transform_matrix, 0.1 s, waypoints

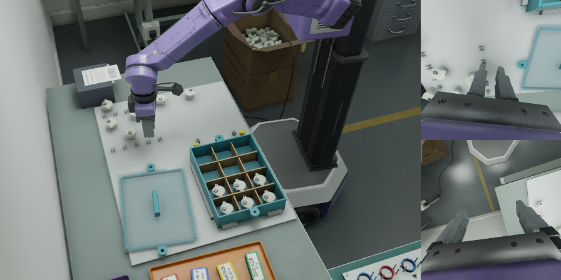R 330 -75 274, 0 0 -100, 0 100 0, 94. L 615 346 86, -1 0 -100, 17 99 0, 22. Base. Camera 646 1285 1036, -15 -67 -73, -98 20 1
right matrix: -1.000 0.000 0.000 0.330 0.000 1.000 0.000 -0.075 0.000 0.000 -1.000 0.274; gripper: 0.094
left matrix: -0.986 0.166 -0.005 0.615 0.166 0.986 0.005 0.346 0.006 0.004 -1.000 0.086; gripper: 0.022
base: 0.000 0.000 0.000

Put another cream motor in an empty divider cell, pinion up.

left matrix: -0.973 0.230 -0.001 0.663 0.230 0.973 0.004 0.309 0.002 0.004 -1.000 0.076
